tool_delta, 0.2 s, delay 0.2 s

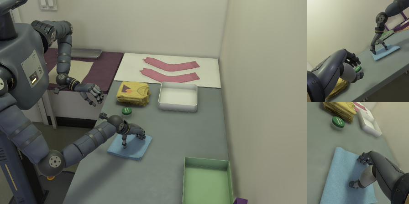R -98 1025 1039, 0 100 1, 63 -1 77, 76, tips 15 2 124, 21 93 125, 4 93 125, -13 92 122, -28 94 107. L -287 946 1237, 58 77 -28, -74 64 22, 27, tips 15 -26 124, 21 -67 126, 4 -68 125, -13 -68 122, -27 -70 109. Base. Camera 1042, 1 60 80, 100 -1 0

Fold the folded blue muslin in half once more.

R508495503500499525501t500499500i500500500m500499501r500500500l500500500 L500500500500500500499t500500500i500500500m500500500r500500500l500500500 B500500500
